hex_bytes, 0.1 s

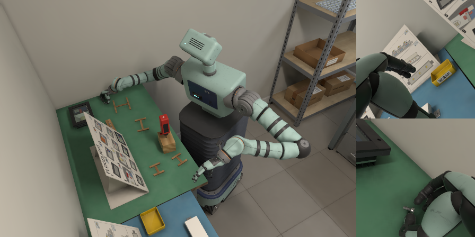R -536 1161 1308, -25 93 -28, -78 -3 63, 9, tips 15 24 90, 14 55 92, 5 36 62. L 66 1017 637, -38 89 -24, 74 45 50, 81, tips 13 10 103, 18 -89 104, 3 -89 105. Base. Camera 1165, -3 71 70, 100 4 0

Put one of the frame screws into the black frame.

7F180B80E7D9813807E1F800800800800800800800800800800800800800800800000800800800800800800800800800800800800
